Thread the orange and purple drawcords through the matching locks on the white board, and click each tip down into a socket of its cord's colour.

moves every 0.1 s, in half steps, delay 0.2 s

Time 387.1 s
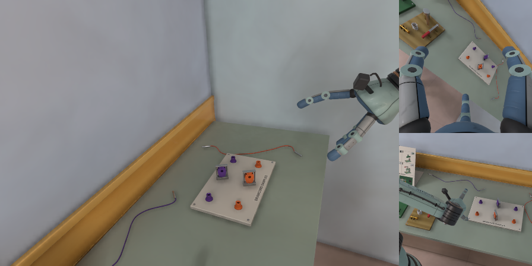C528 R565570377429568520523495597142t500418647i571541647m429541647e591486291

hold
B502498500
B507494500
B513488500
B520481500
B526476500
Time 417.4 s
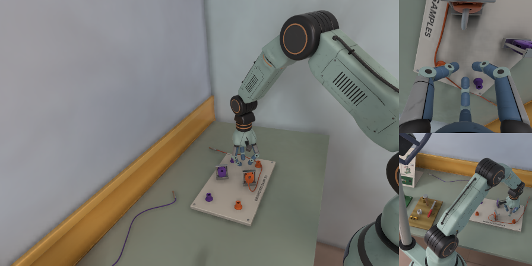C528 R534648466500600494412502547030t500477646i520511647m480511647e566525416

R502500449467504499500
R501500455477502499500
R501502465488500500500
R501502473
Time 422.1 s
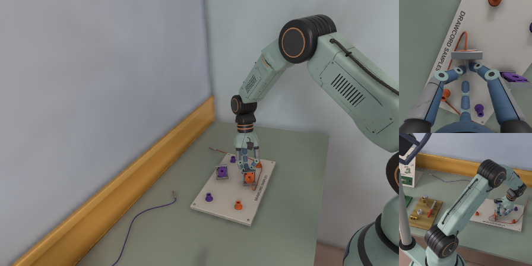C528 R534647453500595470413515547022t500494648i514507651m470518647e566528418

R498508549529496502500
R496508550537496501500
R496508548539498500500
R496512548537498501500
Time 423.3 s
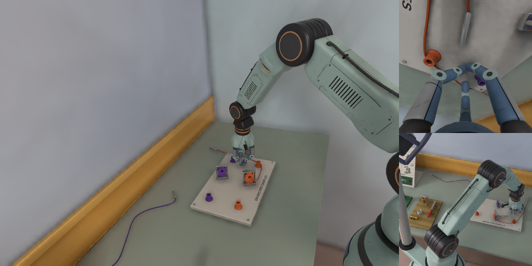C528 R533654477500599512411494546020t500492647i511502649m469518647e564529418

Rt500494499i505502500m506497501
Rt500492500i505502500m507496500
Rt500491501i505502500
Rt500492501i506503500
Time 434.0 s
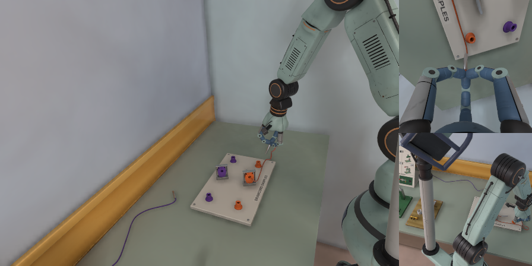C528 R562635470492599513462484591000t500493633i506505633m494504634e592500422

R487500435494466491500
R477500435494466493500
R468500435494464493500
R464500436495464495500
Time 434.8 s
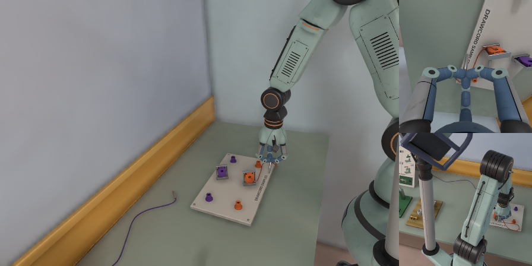C528 R552635441498600504419496558000t500493633i506505633m494504634e587497412

R454500444507466503500
R453502450509466504500
R452502457511468506500
R452500463516470507500
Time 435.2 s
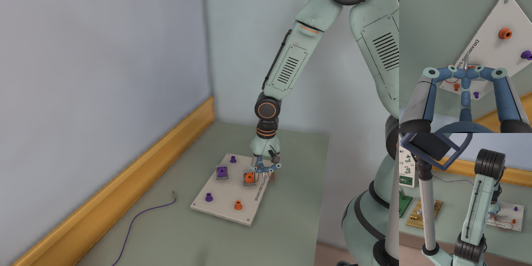C528 R542635429496600508406493534000t500493633i506505633m494504634e583497407

R459500472514476507500
R471502477511482506500
R476502484511486504500
R477500486511486504500
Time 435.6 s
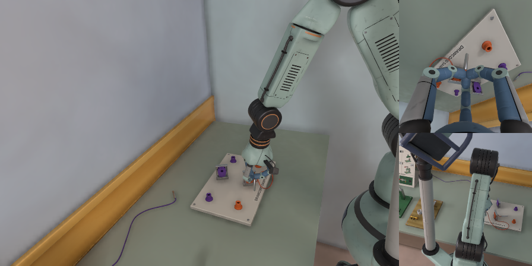C528 R533635423489598517402487514000t500493633i506505633m494504634e580497402

R477502486511486504500
R479504486511486504500
R479504486511486504500
R477502486513488503500
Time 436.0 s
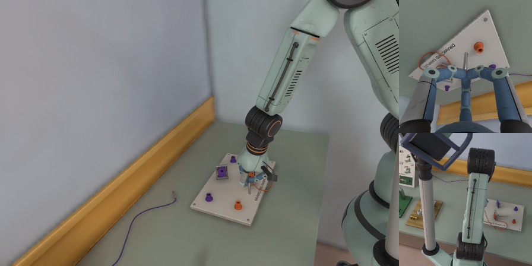C528 R528636420485596524401483503000t500493633i506505633m494504634e577498400

R479506488515488505500
R483510489513490505500
R490506492509494504500
R493502495
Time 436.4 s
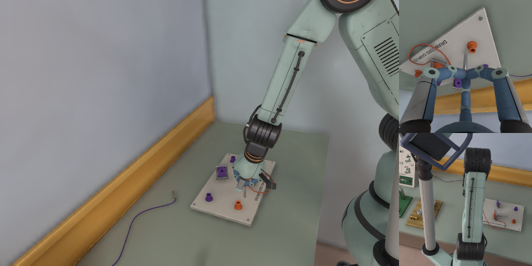C528 R523637418479592532402480492000t500493633i506505633m494504634e573500397

hold
hold
R500502500
hold
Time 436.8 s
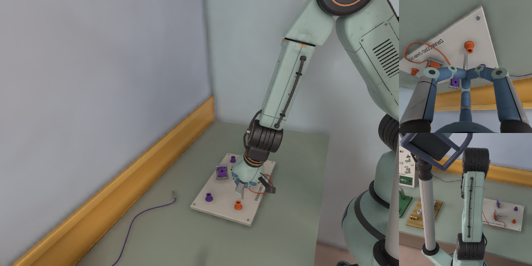C528 R522637417478592533403480491000t500493633i506505633m494504634e572501397

R500500500
hold
R500500500502500500500
hold
R500500500
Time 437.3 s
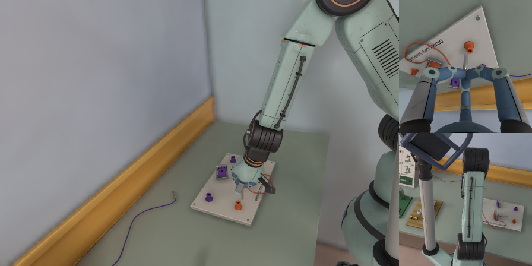C528 R522637417478592534403480491000t500493633i506505633m494504634e571501397

hold
hold
R495502503
R487504505
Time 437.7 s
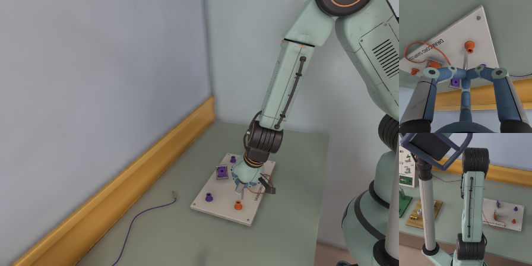C528 R522637417478591534402480491000t500493633i506505633m494504634e571501397

R485506505
R487506507
R491508504
R496512501
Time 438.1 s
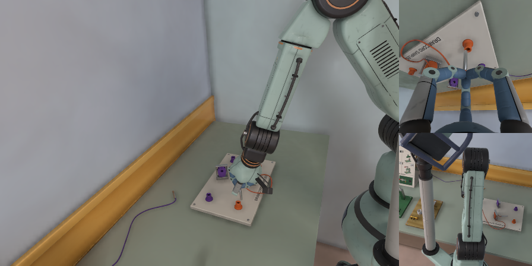C528 R520638418478591534402480491000t500493633i506505633m494504634e569502397

R500514500
R502514500
R501514496
R499512494
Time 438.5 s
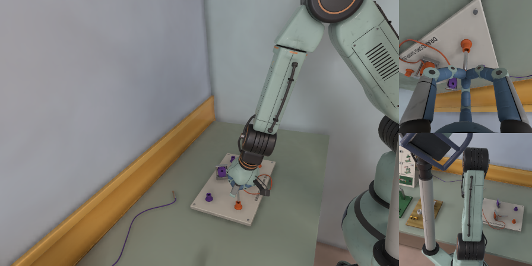C528 R519641418478591534402480491000t500493633i506505633m494504634e567504398

R499512496
R500514498t500513489i483489484m517489484
R500516500t500514489m517489483
R500516500i482488483m518489483
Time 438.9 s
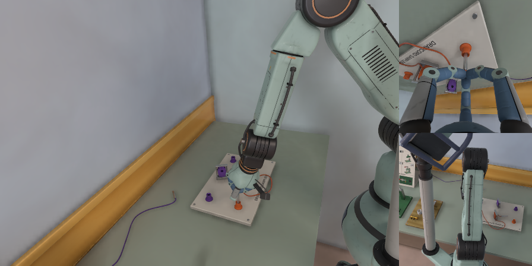C528 R519644417478591534403480491000t500493633i506505633m494504634e564506398

R500516500
R500518500
R500514500
R500514500
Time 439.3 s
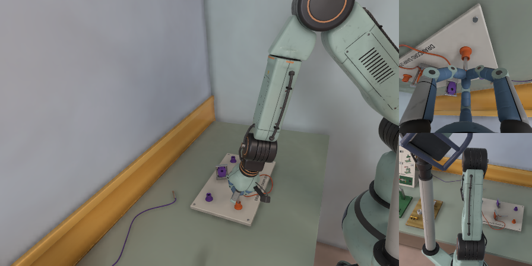C528 R519646417478591534403480491000t500493633i506505633m494504633e563507398

hold
R498516500
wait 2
R500510500t500512491i484489486m516489485
R500506500t500504495i493494492m507495492
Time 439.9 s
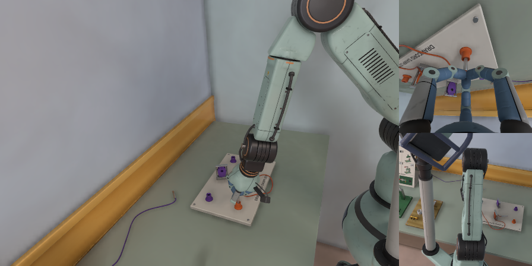C528 R519646417478591534403480491000t500494632i506505633m494505633e563507398

R498502502t500494499i504500498m496501498
R500498502t500489500i509503500m491504500
Rt500490501i510504501m490505501
R500498500t500493501m493504501
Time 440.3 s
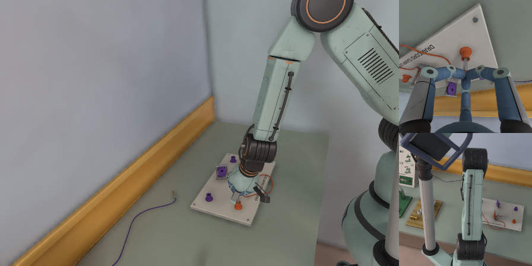C528 R519646418478591534402480491006t500488632i509506631m492505631e563507398

Rt500498500i503502501
hold
R500496502498500500500t500501500i499500500
R504480507496502499500
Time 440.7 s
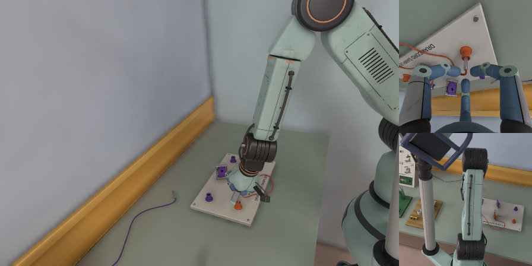C528 R519646418478591534402480491020t500482632i516509633m485509632e563507398

R506466517493504497500
R510472531491506496500
R513484542489506496500
R510490539491504496500
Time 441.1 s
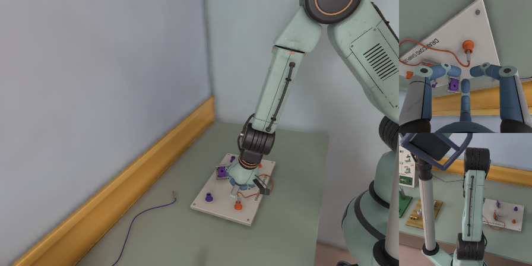C528 R521640421481593530402481494019t500483633i515509633m485509632e569503400

R508492529493504497500
R509494523495504497500
R507494525495504497500
R508496529493504497500
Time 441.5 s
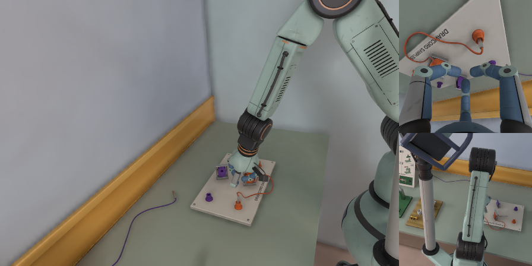C528 R523639428484595525401483499019t500483633i515509633m485509632e573502404

R510498531493504497500
R511500533493504497500
R511500533493504497500
R511498533493504497500
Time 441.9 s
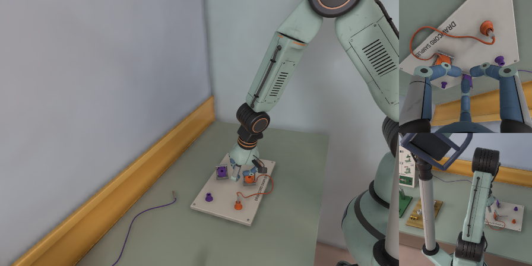C528 R525638435486597520401485503019t500483633i515509633m485509632e574502408

R511498534493504495500
R512502540493504493500
R516504548491506494500
R516504550489508494500
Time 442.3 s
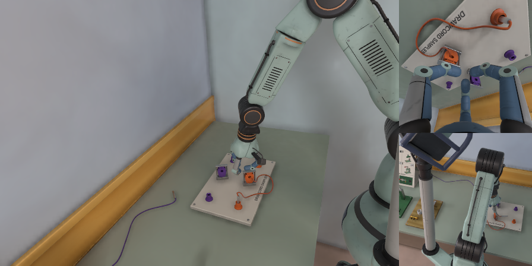C528 R527638442490598515401489507019t500483633i515509633m485509632e575503412

R517504552489508494500
R521512563486508493500
R525522572486510491500
R517526552488508492500
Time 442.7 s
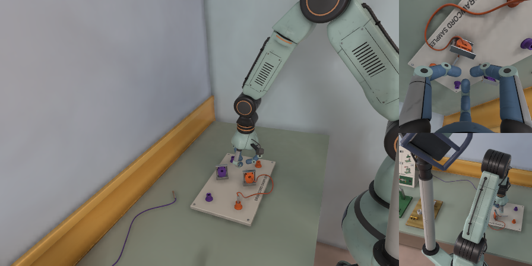C528 R531640454495600506401495514019t500483633i515509633m485509632e575507420

R507524523495504495500
R504516507500502498500
R502508502500502500500
R500504502
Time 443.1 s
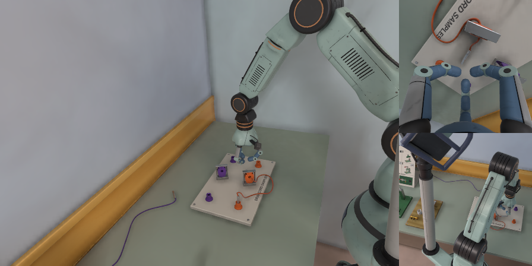C528 R534644461500600500402500518019t500483633i515509633m485509632e573512427

hold
hold
hold
R498514492
R499530484500500498500
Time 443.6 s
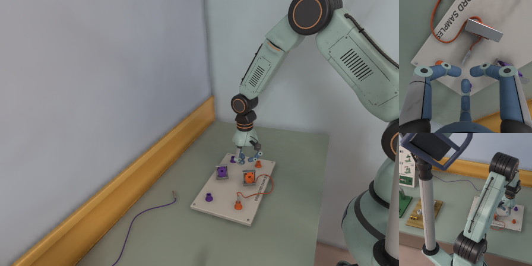C528 R534645462500600500402500518019t500483633i515509633m485509632e573513427

R498540482
R497544484500502500500
R498542488
R498534492
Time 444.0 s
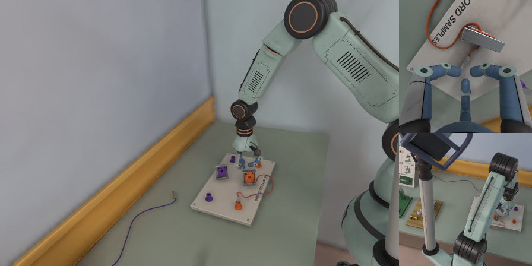C528 R533652459500600500402501519019t500483633i515509633m485509632e569517429

R499524496
R500516498
R502508500
hold
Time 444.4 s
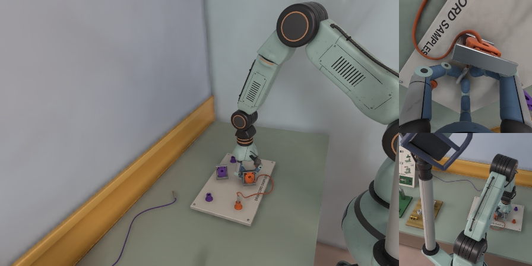C528 R533659457500600500402500519019t500483633i515509633m485509632e566520431

hold
Rt500504501i497497501m504498501
hold
Ri496498501
R500504500i496498500m504497500
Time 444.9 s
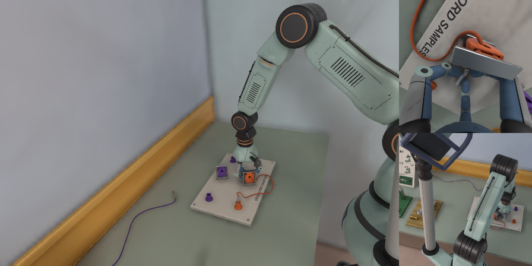C528 R533659457500600500402500519015t500485632i513508632m486508632e566520431

Rt500501499i498499499m502498499
Rt500503498i496498497m504497497
Rt500503497i496497496
Rt500504498i497497498
Rt500503499
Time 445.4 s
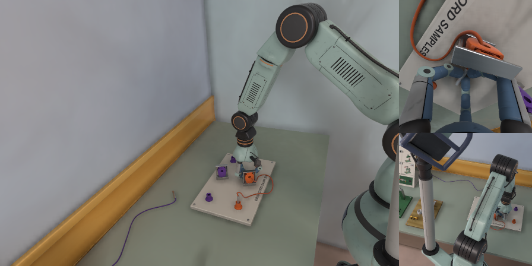C528 R533659457500600500402500519009t500487632i510507631m490507632e566521431

hold
hold
R501494504
R504486511500502500500
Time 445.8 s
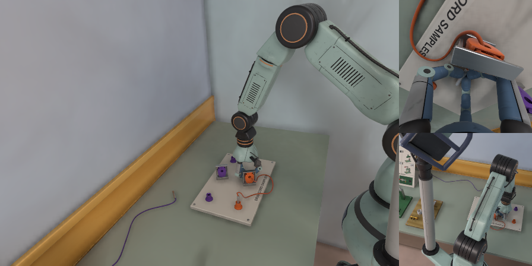C528 R533659457500600500402500519007t500487631i509506631m491507631e566521431

R508486521500508500500
R512490530500514500500i498498498
R513496534500518500500
R513502532500516500500
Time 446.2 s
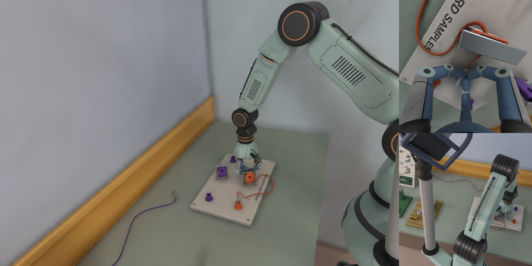C528 R535656461500600500403500525008t500487632i509506631m491507631e569519432

R512508526500512500500
R508510521502508500500
R504508511
hold
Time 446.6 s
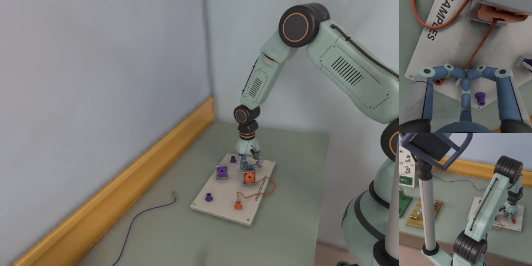C528 R537658467500600500406500534007t500487632i509507631m491507631e570521435

hold
hold
Rt500502499i499498499m501498499
Rt500499500i502500500m498500500
Rt500496500i505501501m495501501
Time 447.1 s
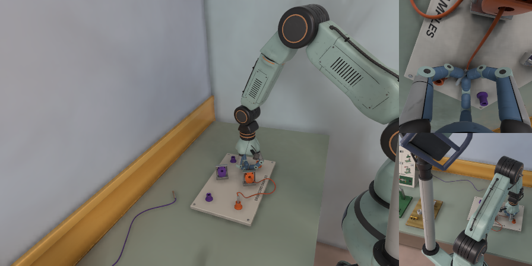C528 R537658468500600500406500534007t500487632i509507631m491507631e570522435

Rt500496500i506502501m494502501
Rt500496500i505502501
Rt500498501
hold
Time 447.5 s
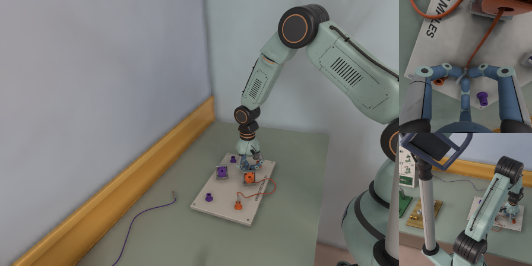C528 R537658468500600500406500534017t500483632i514508632m486508632e570522435

hold
R500492500498494500500
R500476500498482500500
R500466500500468500500
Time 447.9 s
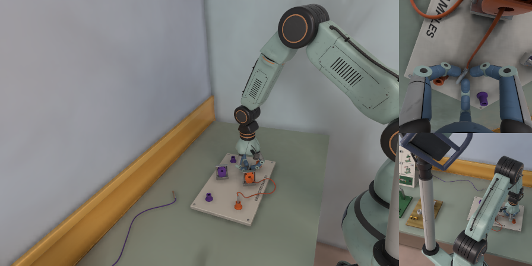C528 R537657468500600500405500533019t500482633i515509632m485509632e570521435

R500468500500452500500
R498476500500440500500
R498482500500438500500
R500488500500436498500
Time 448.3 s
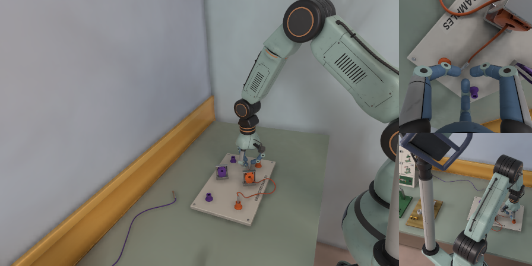C528 R537651468500600500400500499019t500482633i515509632m485509632e572517433

R500492500500436498500
R500492500500436500500
R500494500500436500500
R500494500500436500500
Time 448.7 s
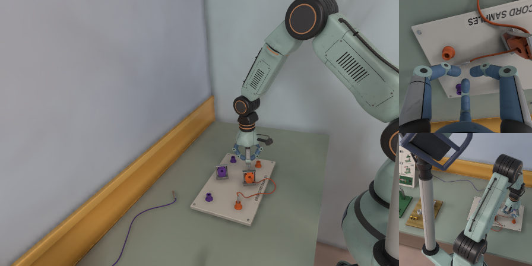C528 R537649468500600500412500452019t500482633i515509632m485509632e573516432

R500494500500438500500
R500494500500436500500
R500494500500436500500
R500494500500436500500
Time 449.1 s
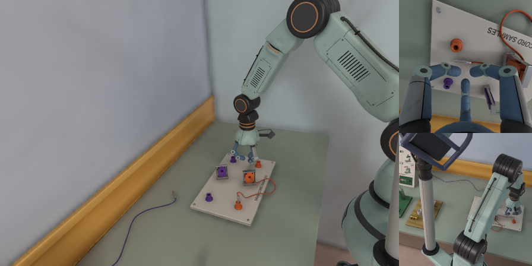C528 R537647468500600500445500416019t500482633i515509632m485509632e574515431

R500494500500436500500
R500494500500440500500
R500494500500444500500
R500496500500456500500
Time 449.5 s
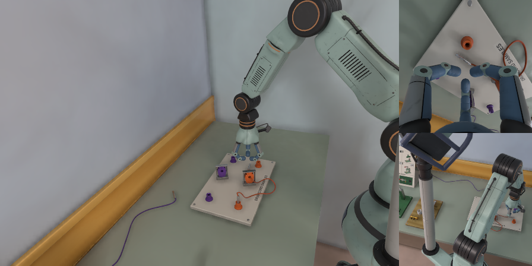C528 R537646468500600500491500400019t500482633i515509632m485509632e574514431

R498496500500470500500
R498498500500484500500
R500500500500492500500
hold
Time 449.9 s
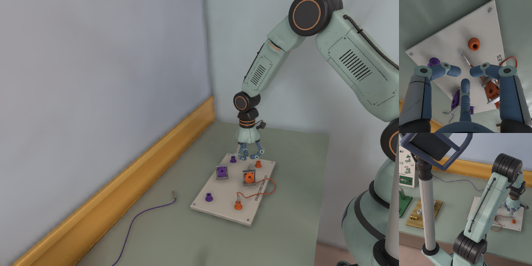C528 R537645468500600500515500401019t500482633i515509632m485509632e574514430

hold
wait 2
R498512490
R496526482500498500500
R497538476
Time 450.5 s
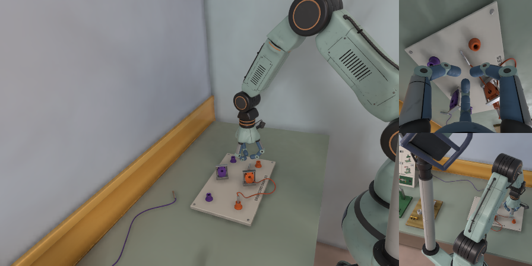C528 R537645467500600500516500401019t500482633i515509632m485509632e574514430

R497542476
R498540482
R498534492
R500524498
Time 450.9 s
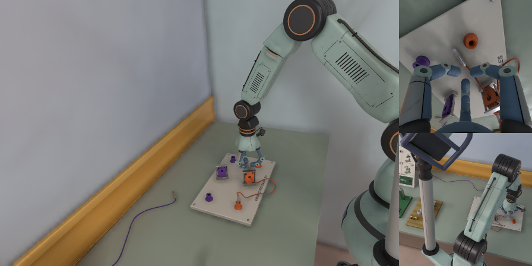C528 R536654463500600500517500402019t500482633i515509632m485509632e570518432

R500516498
R500508500
hold
hold
